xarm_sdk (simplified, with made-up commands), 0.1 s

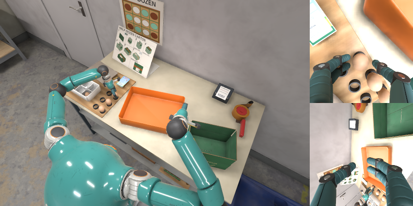R 426 -293 408, 72 8 -69, -69 -8 -72, 26, tips 0 -22 146, 12 21 147, -12 21 147. L 575 276 63, 1 -15 -99, -67 -74 11, 51, tips 0 34 145, 12 -34 147, -12 -34 147. Base. Camera -12 -364 1117, 50 25 -83, 44 -90 -1
right.set_servo_cartesian([425.6, -292.6, 407.9, -133.7, -0.3, -83.5])
right.set_gripper_position(173)
right.move_thumb(0.0, -21.8, 145.6)
right.move_index(11.5, 20.7, 146.7)
right.move_middle(-11.5, 21.1, 146.8)
left.set_servo_cartesian([574.5, 276.1, 63.0, 173.9, -6.2, -41.4])
left.set_gripper_position(344)
left.move_thumb(0.0, 34.2, 145.4)
left.move_index(11.5, -33.8, 146.7)
left.move_middle(-11.5, -34.1, 147.0)
base.move(0.0, 0.0, 0.0)

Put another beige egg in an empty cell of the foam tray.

right.set_servo_cartesian([425.6, -292.8, 407.8, -133.7, -0.3, -83.5])
right.set_gripper_position(171)
right.move_thumb(0.0, -21.8, 145.7)
right.move_index(11.5, 21.4, 147.3)
right.move_middle(-11.5, 21.0, 146.9)
left.set_servo_cartesian([574.7, 276.0, 52.8, 173.9, -6.4, -41.4])
left.set_gripper_position(288)
left.move_thumb(0.0, 29.7, 145.4)
left.move_index(11.5, -29.3, 146.7)
left.move_middle(-11.5, -28.6, 147.0)
base.move(0.0, -0.1, 0.0)
